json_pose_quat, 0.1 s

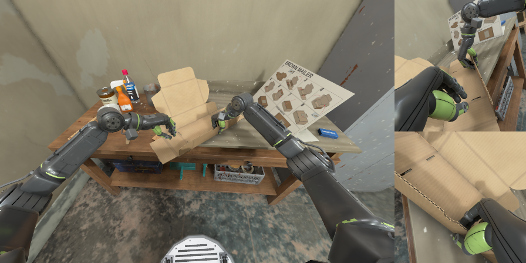R 596 -132 100, -9 -7 -99, 76 63 -12, 0, tips 15 38 123, 19 51 124, 5 51 124, -13 48 121, -27 50 110. L 493 91 186, 8 -37 -93, -60 72 -34, 4, tips 15 -37 124, 21 -56 125, 4 -56 125, -13 -57 121, -28 -59 109. Base. Head -2 44. Camera 105 -2 581, 72 -3 -70, -4 -100 0
{"right": {"position": [0.596, -0.132, 0.100], "rotation": [0.026, -0.425, -0.903, 0.053], "gripper": 0.000, "thumb": [0.015, 0.038, 0.123], "index": [0.019, 0.051, 0.124], "middle": [0.005, 0.051, 0.124], "ring": [-0.013, 0.048, 0.121], "little": [-0.027, 0.050, 0.110]}, "left": {"position": [0.493, 0.091, 0.186], "rotation": [0.024, 0.320, -0.928, 0.192], "gripper": 0.004, "thumb": [0.015, -0.037, 0.124], "index": [0.021, -0.056, 0.125], "middle": [0.004, -0.056, 0.125], "ring": [-0.013, -0.057, 0.121], "little": [-0.028, -0.059, 0.109]}, "base": [0.000, 0.000, 0.000], "head": [-0.041, 0.769]}

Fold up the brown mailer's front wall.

{"right": {"position": [0.599, -0.116, 0.098], "rotation": [0.024, -0.409, -0.911, 0.056], "thumb": [0.016, 0.065, 0.110], "index": [0.020, 0.034, 0.116], "middle": [0.005, 0.044, 0.120], "ring": [-0.012, 0.043, 0.118]}, "left": {"position": [0.488, 0.104, 0.186], "rotation": [0.021, 0.335, -0.922, 0.192], "index": [0.021, -0.057, 0.125]}, "base": [0.002, 0.003, -0.032]}
